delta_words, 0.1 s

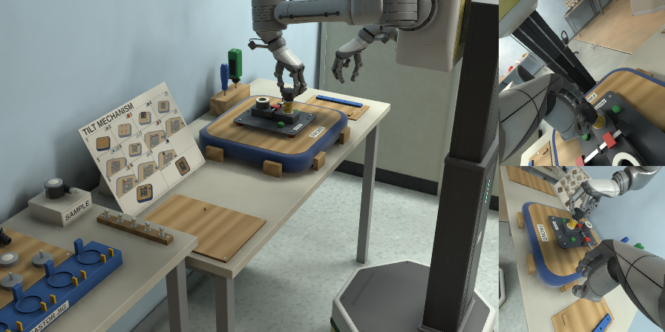R 348 936 2391, -1 100 0, -98 -1 -19, 26, tips 15 29 134, 26 72 136, 7 72 135, -11 43 71. L 130 925 2244, 0 100 1, -78 0 63, 38, tips 14 -23 134, 26 -78 135, 7 -77 135, -11 -47 60. Base. Camera 1116, 0 48 88, 100 0 0

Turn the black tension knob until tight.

R right 0 open 1t500499499i500500500r500500500 L left 1 up 1 near 1 cw 28 close 15t506449476i496529491m499526489r500500500 B500500500
